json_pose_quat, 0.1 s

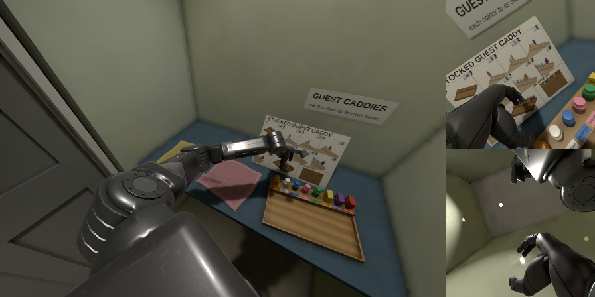R 243 -262 442, 83 -10 55, -52 23 82, 50, tips 15 14 124, 24 79 125, 6 80 125, -10 40 66, -22 39 59. L 601 220 138, 7 -15 -99, -99 -15 -5, 63, tips 15 -8 124, 24 -86 126, 7 -86 125, -10 -40 66, -21 -39 59. Base. Head 48 43. Camera 46 60 689, 49 55 -68, 74 -67 0
{"right": {"position": [0.243, -0.262, 0.442], "rotation": [0.706, 0.327, 0.345, 0.525], "gripper": 0.050, "thumb": [0.015, 0.014, 0.124], "index": [0.024, 0.079, 0.125], "middle": [0.006, 0.080, 0.125], "ring": [-0.010, 0.040, 0.066], "little": [-0.022, 0.039, 0.059]}, "left": {"position": [0.601, 0.220, 0.138], "rotation": [0.035, 0.755, -0.650, 0.079], "gripper": 0.063, "thumb": [0.015, -0.008, 0.124], "index": [0.024, -0.086, 0.126], "middle": [0.007, -0.086, 0.125], "ring": [-0.010, -0.040, 0.066], "little": [-0.021, -0.039, 0.059]}, "base": [0.000, 0.000, 0.000], "head": [0.837, 0.744]}

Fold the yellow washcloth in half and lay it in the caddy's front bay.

{"right": {"position": [0.243, -0.261, 0.442], "rotation": [0.706, 0.327, 0.344, 0.525], "index": [0.023, 0.079, 0.125], "little": [-0.021, 0.039, 0.059]}, "base": [-0.010, 0.023, 0.114]}
